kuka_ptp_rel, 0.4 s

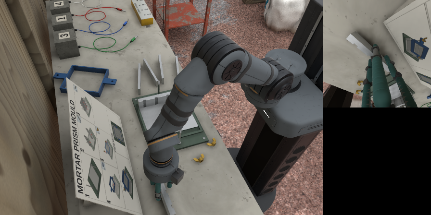R joints -33 20 45 108 -8 31 -86, 546 173 34, 0 0 -100, 100 3 0, 50. Torso joints 816. Base. Camera 669 530 894, -21 -61 -77, -95 31 1

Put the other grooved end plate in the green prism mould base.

PTP_REL {A1 0.06, A2 -0.05, A3 0.28, A4 -0.19, A5 0.02, A6 -0.07, A7 0.06}
GRIP(17.4)
